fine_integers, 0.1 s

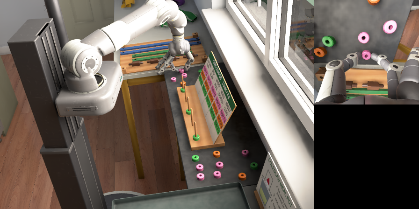R 359 634 24, 0 0 -100, -98 -18 0, 24, tips 0 -25 176, 30 122 159, 0 22 178, -30 124 157. Camera 531 -1227 1083, -14 81 -56, 99 10 -11
35920,63421,2353,-24134,20107,7,2428,0,-2546,17556,3034,12224,15925,0,2212,17784,-3034,12443,15729

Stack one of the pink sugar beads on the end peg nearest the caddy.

35906,63353,3022,-24138,20111,16,841,0,-2028,17400,3034,11324,16625,0,1371,17538,-3034,11443,16529
